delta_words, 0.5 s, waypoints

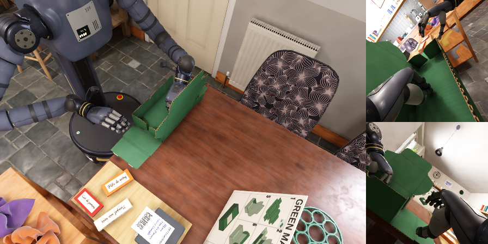R -195 791 477, 70 63 -33, 57 -78 -27, 67, tips 15 6 125, 21 88 126, 4 88 125, -13 89 122, -27 88 109. L -1 846 606, -1 98 -22, 41 20 89, 0, tips 13 -47 122, 22 -48 125, 4 -49 124, -13 -51 121, -27 -53 109. Base. Camera 1612, 5 84 54, 100 -6 0

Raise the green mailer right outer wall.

R left 6 down 20 away 16 tipnear 1 cw 4 tipright 3 open 2t500499500i500501500m500500500r500500500l499504499 L right 2 down 23 away 4 tipaway 2t506475486i498516491m501508496r500500500l500499500 B500500500
